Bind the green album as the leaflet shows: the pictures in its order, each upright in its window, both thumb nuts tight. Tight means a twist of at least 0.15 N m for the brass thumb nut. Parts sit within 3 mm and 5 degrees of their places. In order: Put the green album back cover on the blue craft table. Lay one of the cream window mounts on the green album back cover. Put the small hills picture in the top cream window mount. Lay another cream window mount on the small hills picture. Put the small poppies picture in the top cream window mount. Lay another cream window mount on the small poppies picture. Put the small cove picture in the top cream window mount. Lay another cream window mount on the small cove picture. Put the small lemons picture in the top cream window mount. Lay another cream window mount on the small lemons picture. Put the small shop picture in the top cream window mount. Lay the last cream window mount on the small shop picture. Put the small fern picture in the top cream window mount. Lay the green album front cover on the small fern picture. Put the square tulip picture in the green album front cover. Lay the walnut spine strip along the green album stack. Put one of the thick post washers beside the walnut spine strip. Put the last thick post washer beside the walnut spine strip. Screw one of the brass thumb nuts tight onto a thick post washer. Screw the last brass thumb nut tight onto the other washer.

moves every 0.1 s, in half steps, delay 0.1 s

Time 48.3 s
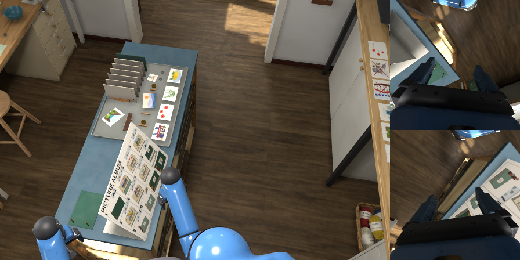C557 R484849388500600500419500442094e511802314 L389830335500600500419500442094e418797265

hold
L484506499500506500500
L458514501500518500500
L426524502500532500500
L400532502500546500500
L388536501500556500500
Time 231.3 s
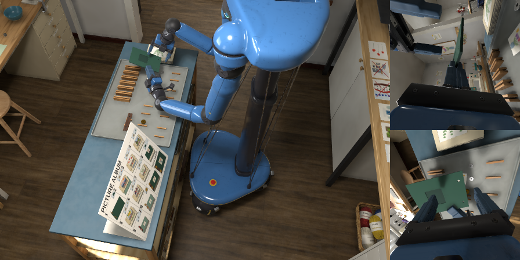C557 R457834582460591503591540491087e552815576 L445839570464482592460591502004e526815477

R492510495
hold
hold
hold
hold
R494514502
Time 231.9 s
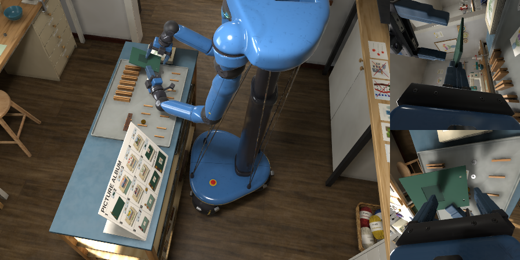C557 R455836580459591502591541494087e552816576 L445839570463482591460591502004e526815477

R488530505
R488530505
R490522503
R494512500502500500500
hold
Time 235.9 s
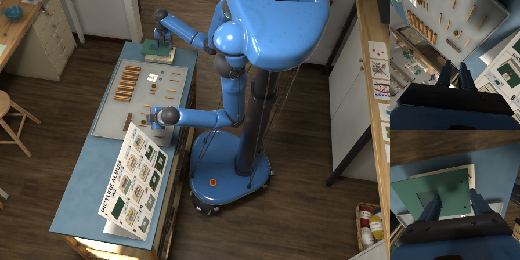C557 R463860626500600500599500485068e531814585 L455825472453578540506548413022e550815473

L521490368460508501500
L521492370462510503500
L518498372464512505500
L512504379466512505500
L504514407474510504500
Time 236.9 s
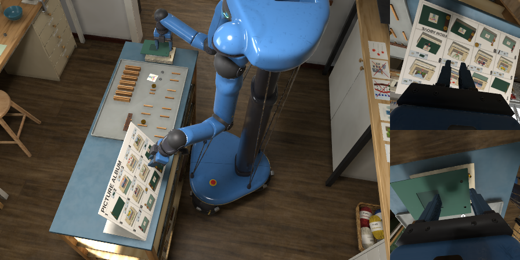C557 R463860625500600500599500485068e531814585 L461826422451587504493501400022e538816469

R502500500
R512502499
R522504498
R526506500502500500500
R524508500
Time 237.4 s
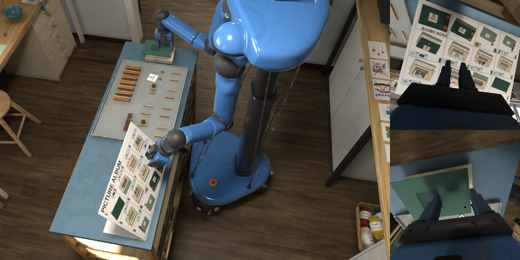C557 R466860625500600500599500485068e533815584 L460826422451587504493500400022e538816469

R514510499
R504512500
R500512500
R498512500
hold
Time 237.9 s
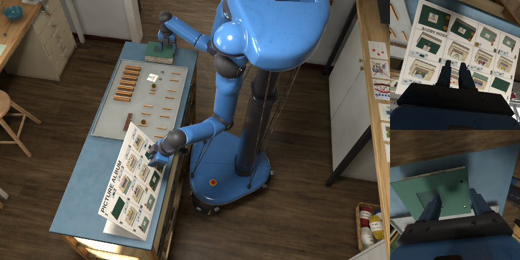C557 R469863625500600501599500485068e536815582 L460826422451587504493500400022e538816469

hold
hold
hold
hold
R502502500
R502504498
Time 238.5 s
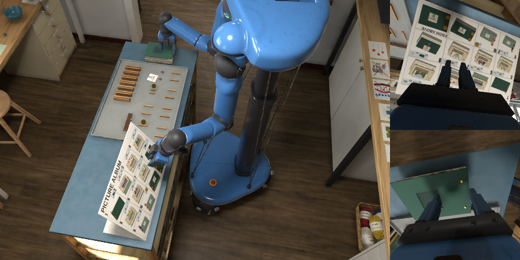C557 R469864625500600501599500485068e536815582 L460826422451587504493500400022e538816469

R502514498
R500522498500498500513
R500516500
hold
hold
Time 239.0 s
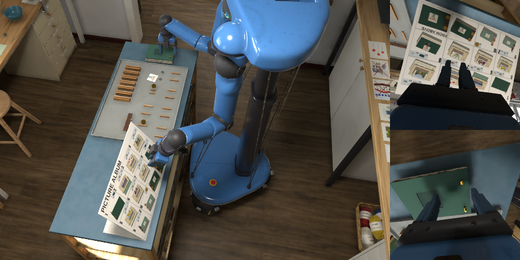C557 R469868625500600501599500486081e536815582 L460826422451587504493500400022e538816469

hold
hold
R500472500
R500444498500500500483
R498436494500502500500
R493446487
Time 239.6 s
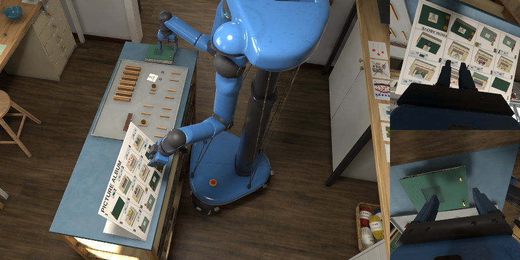C557 R469860625500600501599500486081e536815582 L460826422451587504493500400022e538816469

R481470459500504500500
R466496431498508500500
R454512409498510500500
R447520396500514500500
R445522390500516500500
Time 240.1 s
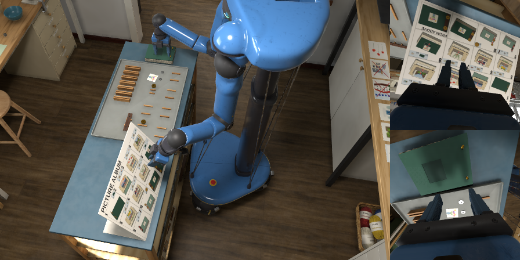C557 R459857605500600501597500477064e533815580 L460826422451587504493500400022e538816469

R445522390498516500500
R447522396498514500500
R454526405498510500500
R467532435498506502500
R481538463498504502500
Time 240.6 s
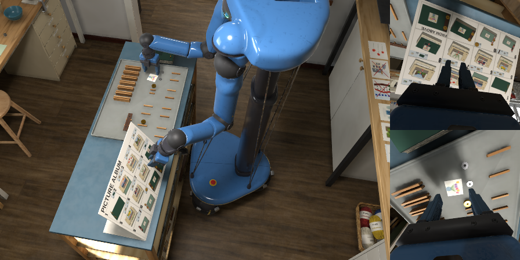C557 R446864579501600501594500467064e525814577 L460826422451587504493500400022e538816469

R493526487
hold
hold
hold
hold
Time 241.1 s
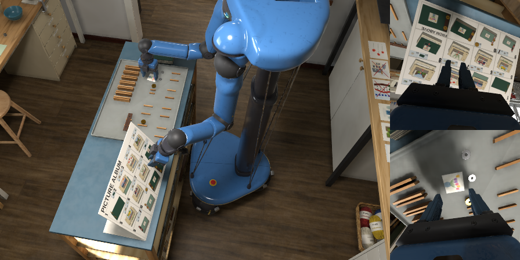C557 R445867578500600500594500466064e525813576 L460826422451587504493500400022e538816469

hold
hold
R502512500
R502524500
R502526500
R500520500
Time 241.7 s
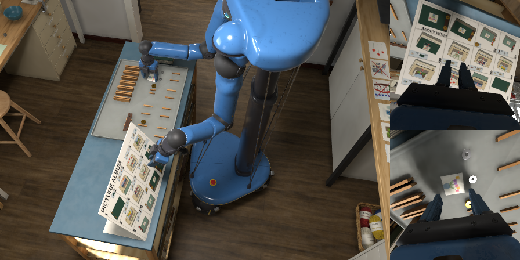C557 R445871577500600500594500466064e525814576 L460826422451587504493500400022e538816469

R500518500
R500516500
R500510500
hold
hold
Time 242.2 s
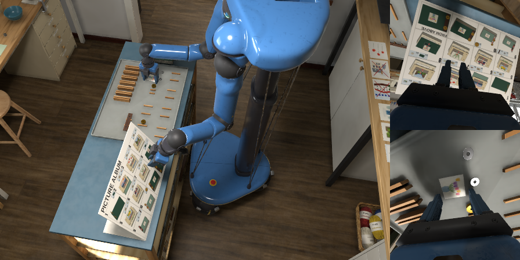C557 R445875577500600500594500466064e525814576 L460826422451587504493500400022e538816469

R500502500500500500483
hold
hold
hold
R502502500500500500500
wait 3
R500476506500504500500
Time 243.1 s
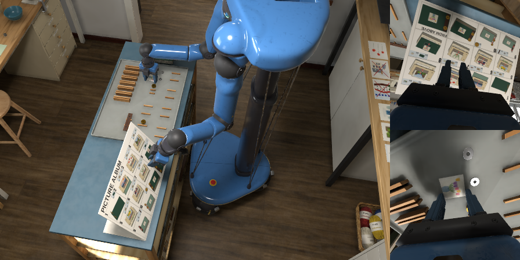C557 R445875577500600500594500466049e525814577 L460826422451587504493500400022e538816469

R501454514500510500500
R501450536500522500500
R503460560500538498500
R504472574500552498500
R504482578500560500500
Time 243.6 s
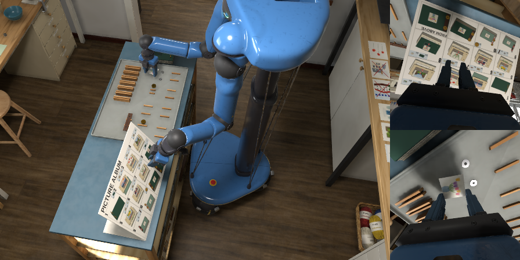C557 R446865585500600500587500450049e525813578 L460826422451587504493500400022e538816469

R504486574500562500500
R504486568500562500500
R504488568502562500500
R502488568502564500500
R504486572500564500500
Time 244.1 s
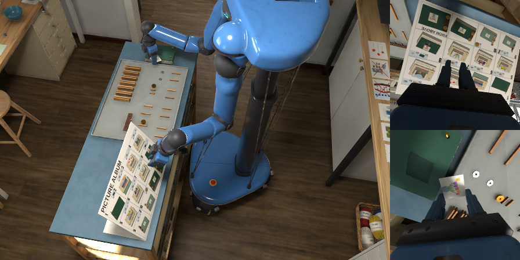C557 R447861605500600499544499410049e523813583 L460826422451587504493500400022e538816469

R504486576500562500500
R504494576502554500500
R503506566502544500500
R502522544500528500500
R502534522500512500500
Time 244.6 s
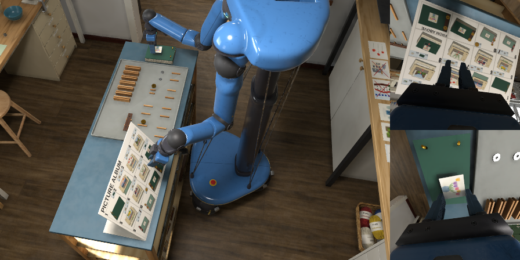C557 R448859625500600500491500400049e519811590 L460826422451587504493500400022e538816469

R500524506502504500500
R500508500
R500500500500500500500
hold
hold
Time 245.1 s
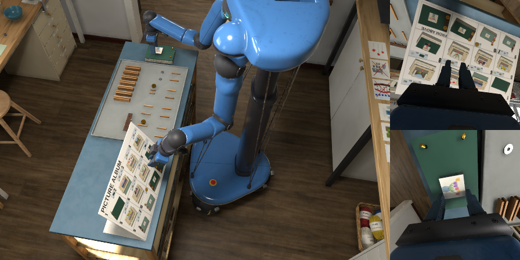C557 R448864628500600500485500401049e518811591 L460826422451587504493500400022e538816469

hold
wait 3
R502506498500498500500
R504512496
R504514498500498500500
R502510500
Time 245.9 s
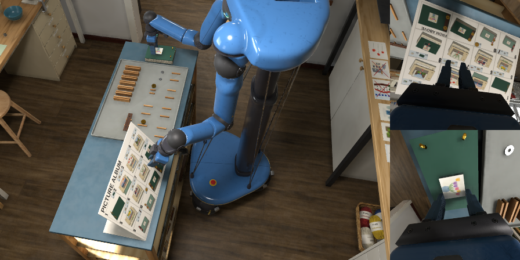C557 R448866628500600500486500401049e519811590 L460826422451587504493500400022e538816469

R500506500
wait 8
R500500500500500500510
hold
hold
hold
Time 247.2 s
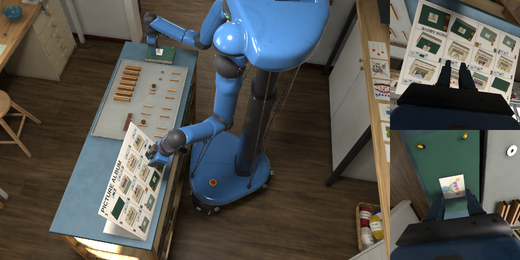C557 R448867628500600500486500401049e519811590 L460826422451587504493500400022e538816469

hold
hold
hold
hold
R500472500
R500444498500500500477
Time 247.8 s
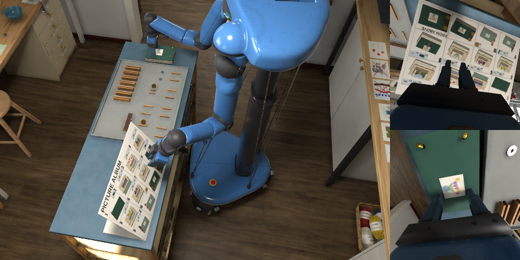C557 R448865628500600500486500401059e519811590 L460826422451587504493500400022e538816469

R500440496
R499448486500496500500
R490464457500486500500
R482482423500476498500
R478496397500470498500
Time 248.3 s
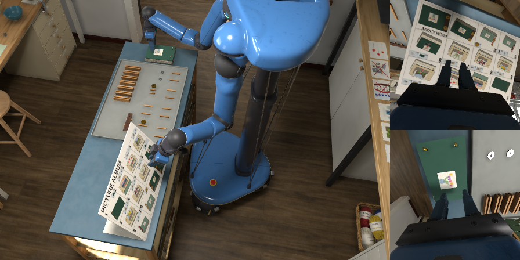C557 R447853621500600500494500400036e518811589 L460826422451587504493500400022e538816469

R474504384500464500500
R474508380500460500500
R472508382500458500500
R472508380498452500500
R472508380498448500500
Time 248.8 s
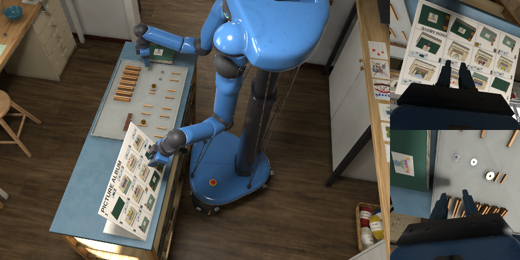C557 R439855589500600501530501405036e518811580 L460826422451587504493500400022e538816469

R472508380498448500500
R474508380498448500500
R472506380498448500500
R472506380498448500500
R472506380498448500500
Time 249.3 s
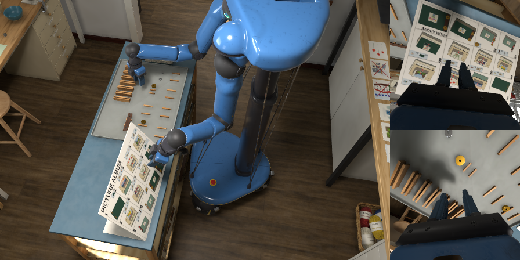C557 R431857552501600501576500434036e508808568 L460826422451587504493500400022e538816469

R472508382498452500500
R472508380498456502500
R472506380498458502500
R472510384498462500500
R473516392500468500500
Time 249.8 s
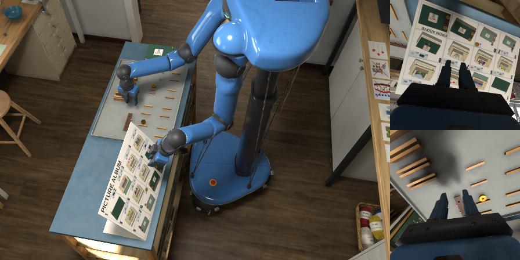C557 R424859522500600500595500468036e499801557 L460826422451587504493500400022e538816469

R481524419500476502500
R488528451498486502500
R494520480498494500500
hold
R498500502
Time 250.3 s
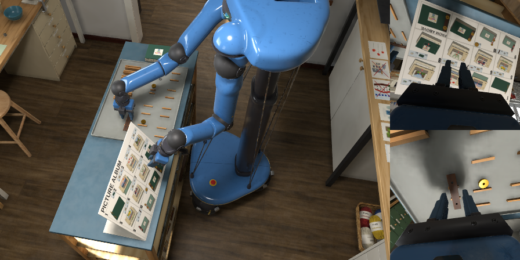C557 R421865507501600501599500483036e489789545 L460826422451587504493500400022e538816469

hold
hold
hold
hold
hold
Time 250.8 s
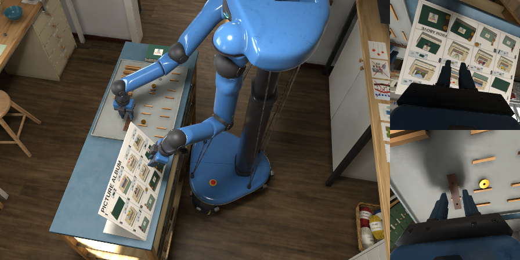C557 R421865507500600500599500483036e489789545 L460826422451587504493500400022e538816469

hold
hold
hold
R502500500
hold
hold
